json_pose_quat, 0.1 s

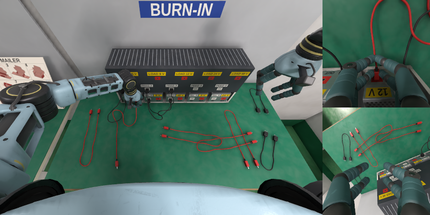R 390 -350 345, 1 0 -100, 42 91 0, 29, tips 18 -23 131, 19 23 131, -19 23 131, -19 -23 131. L 546 151 50, 13 1 -99, 4 100 2, 0, tips 19 3 130, 19 -7 131, -19 -10 130, -19 12 130. Base. Head 0 57. Camera 123 -1 650, 55 0 -84, 0 -100 0
{"right": {"position": [0.390, -0.350, 0.345], "rotation": [0.003, 0.217, 0.976, 0.002], "gripper": 0.029, "thumb": [0.018, -0.023, 0.131], "index": [0.019, 0.023, 0.131], "middle": [-0.019, 0.023, 0.131], "ring": [-0.019, -0.023, 0.131]}, "left": {"position": [0.546, 0.151, 0.050], "rotation": [0.063, 0.021, 0.998, 0.007], "gripper": 0.000, "thumb": [0.019, 0.003, 0.130], "index": [0.019, -0.007, 0.131], "middle": [-0.019, -0.010, 0.130], "ring": [-0.019, 0.012, 0.130]}, "base": [0.000, 0.000, 0.000], "head": [-0.001, 0.988]}

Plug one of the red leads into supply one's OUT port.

{"right": {"thumb": [0.018, -0.024, 0.131]}, "left": {"position": [0.546, 0.152, 0.050], "rotation": [0.066, 0.021, 0.998, 0.007], "gripper": 0.021, "thumb": [0.019, 0.021, 0.131], "index": [0.019, -0.021, 0.131], "middle": [-0.019, -0.020, 0.131], "ring": [-0.019, 0.020, 0.131]}}
